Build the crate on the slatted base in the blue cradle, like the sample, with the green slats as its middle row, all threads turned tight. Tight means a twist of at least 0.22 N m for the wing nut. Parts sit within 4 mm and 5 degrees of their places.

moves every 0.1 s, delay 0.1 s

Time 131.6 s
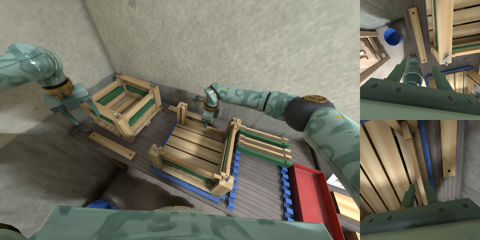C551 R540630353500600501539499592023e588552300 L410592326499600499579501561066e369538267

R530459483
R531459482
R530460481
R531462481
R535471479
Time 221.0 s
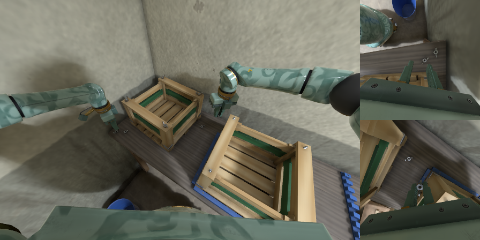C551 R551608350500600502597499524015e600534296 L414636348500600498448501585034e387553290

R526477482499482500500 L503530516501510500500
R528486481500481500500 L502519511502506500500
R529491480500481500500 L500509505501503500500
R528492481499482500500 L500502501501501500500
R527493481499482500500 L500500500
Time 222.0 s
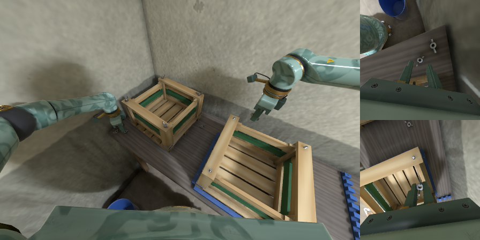C551 R581595329499600502559499581015e625526270 L415648354500600499460500592034e394559294

R528493481499482500500
R528494481500482500500
R526494482500482500500
R524494483500484500500
R518495487500487500500
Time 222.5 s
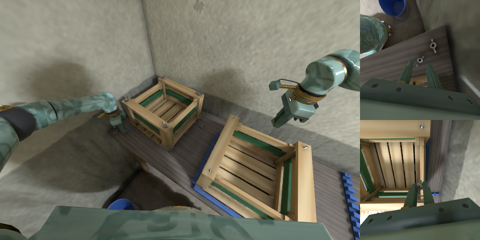C551 R596592319499600502528498596015e633527255 L415648354500600499460500592034e394559294

R512497491499491499500
R506498496
hold
hold
hold
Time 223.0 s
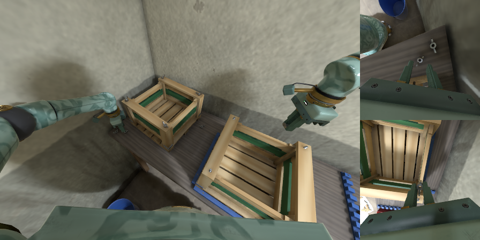C551 R601591316499600501518499598015e635528252 L415648354500600499460500592034e394559294

L500505499
L500512500
L500518500
L500520500
L500517499
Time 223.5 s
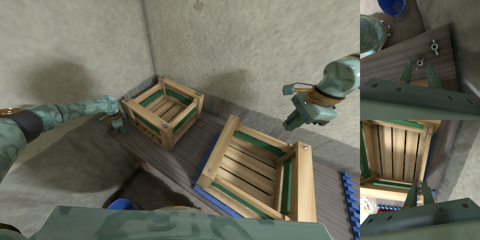C551 R601591316499600501518499598015e635528252 L415656354500600499460501592034e397563295

L501512499
L500505500
hold
L500500500
L500500500500500500466
hold
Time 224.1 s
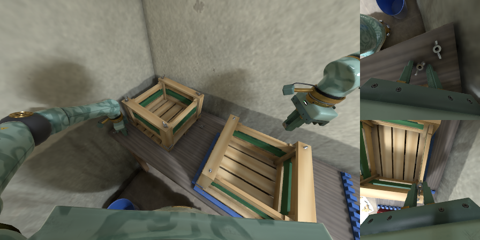C551 R601591316499600501518499598015e635528252 L415659354500600499460500592034e399565295

hold
hold
hold
hold
R495501498501498500500 L500491499
R489502496501495500500 L500481499
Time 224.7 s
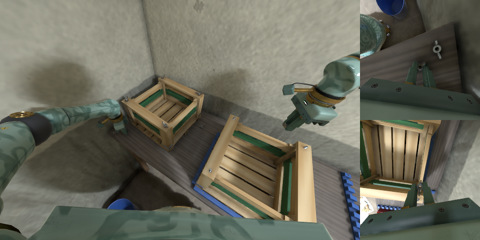C551 R600591316499600502517498599015e635528252 L415658354500600499460500592015e398564295

R481503493500491500500 L499469499
R473505490499488500500 L500457500
R468507488500486500500e495495512 L501450500499501500500e484471497
R466507488500485500500 L502449498499502500500e486470497
R465507488500484500500 L509450495499504500500
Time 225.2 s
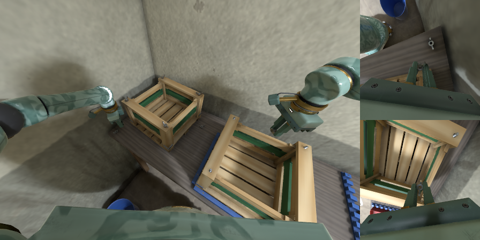C551 R585594311500600502494498600015e632526257 L416635354499600500461500592015e390551293

R464507488500484500500 L517452492500508500500
R467507489500486501500 L526459488499512500500
R471506490500487501500 L533466486499515500500
R478505492500490500500 L538471484499518500500
R486503495500494500500 L539475483499518500500
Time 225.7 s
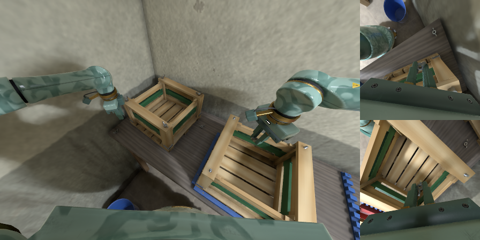C551 R568598305500600502468499595015e627525267 L430614348499600500484500599015e388541292

R493501497 L539476483500518500500
R498500498500499501500 L539477484500518500500
L539481483499518499500
L538485484499518499500
L539488484500518500500e518492513
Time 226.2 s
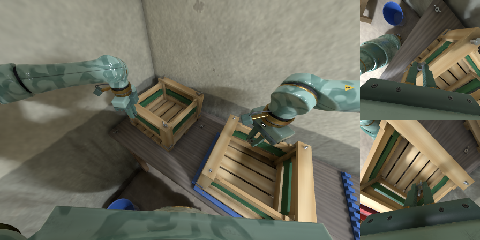C551 R566598305499600501466498594015e626525268 L451603339500600499518501598015e394537297

L538489484500518500500e520491513
L538491483499518500500
L539493483500518500500
L538496484500517499500
L537498484500517499500
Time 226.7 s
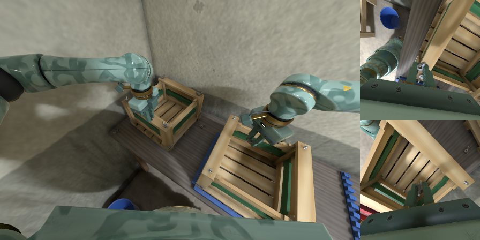C551 R566599305499600501466498594015e626525269 L473599330499600500551501586015e406534305

R500499500 L538499483500518500500
L537499484500518500500
L536500485500517499500
L533501486500515499500
L525502489500511500500
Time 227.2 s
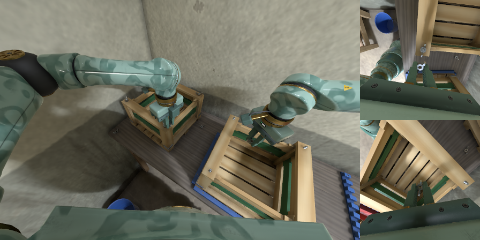C551 R566598305499600501466498594015e626525268 L493599322499600500576501565015e422535311

L517502492500508500500
L508501496
hold
hold
hold
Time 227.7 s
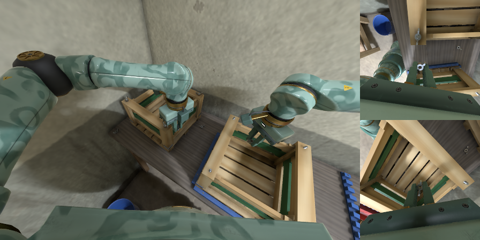C551 R566598305499600501466498594015e627525268 L497600320499600500580501560015e427536311

hold
B497500496
B489499483
B477499466
B466499451
B460499442
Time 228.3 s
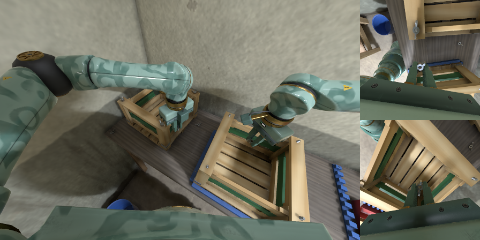C551 R566599305499600501466499594015e628525262 L497600320500600499580501560015e429536310

B457499437
B456499436
B460499442
B469499455
R499500501 B479499469
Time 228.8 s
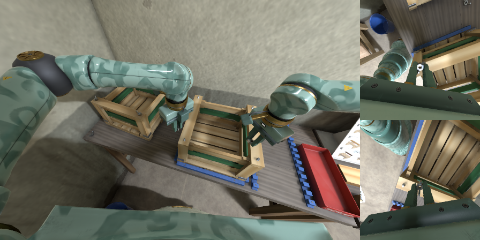C551 R566598305499600502466498594015e627525266 L497599320499600500580501560015e427536312

R499500503499500499500 B491499487
R499501503
hold
hold
hold
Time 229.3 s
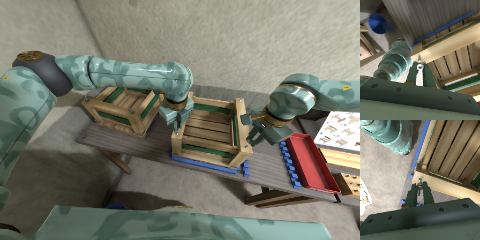C551 R566599305500600501466499594015e626525268 L497600320499600499580501560015e427536311

hold
hold
hold
R500504499 L500504499
R500509499 L500509498
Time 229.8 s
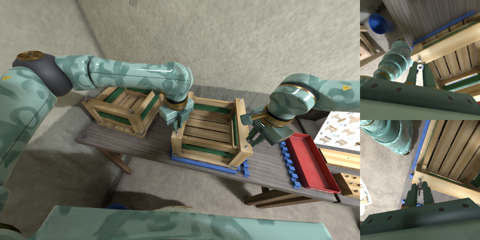C551 R566599305500600501466499594015e626525269 L497600320499600500580501560015e427536311

R499511499 L500511498
R499511499 L499511499
L499506499
R500501499
hold
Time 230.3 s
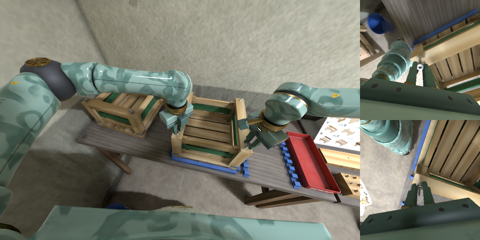C551 R566604305500600501466499594015e626527270 L497605319499600500580501560015e426539311

L500500500
hold
hold
hold
R499503501501500500500 L500503500499500499500
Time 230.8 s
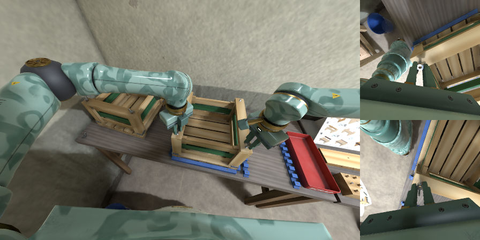C551 R566604305500600501466499594015e626527270 L497605319499600500580501560015e427539312

R499507502 L500507501
R500508501501500500500 L499509501499500499500
R500507500 L500509500
R500504500 L500505499
R500502500
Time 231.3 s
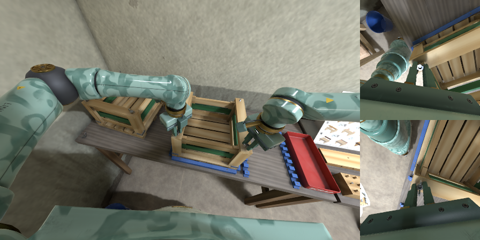C551 R566607305500600502466498594015e626529271 L497608320501600498580500560015e426543312

hold
hold
R500502500500521500500 L500502500500521500500
R500502500500542500500 L500502500500542499500
R500502500501550501500 L500502500501549499500
R499502500501550501500 L500502500501549499500
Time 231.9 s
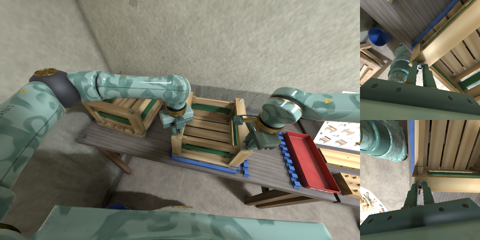C551 R566607305500600503515497599015e626531270 L497608320500600498599500515015e426546311

R499502500500550501500 L500502500501550499500
R499502500500550501500e502505499 L500502500501550499500
R499502500501550501500 L500501500500551498500
R499501500501549501500 L500501500500550499500
R499501500500550502500 L500501500501550499500
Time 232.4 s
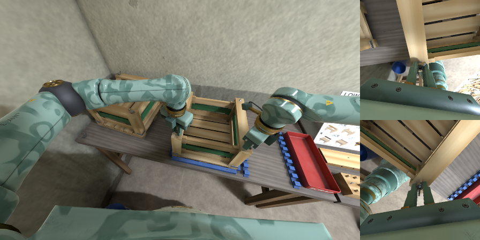C551 R566607305501600503589498546015e627535270 L497608320500600498569499428015e426553310

R499501500500550502500 L500501500500550498500
R499501500500550501500 L500501500500550498500
R499501500500546501500 L500501500501546499500
R499499500500529501500 L500499499500529499500
R499497500 L500497499
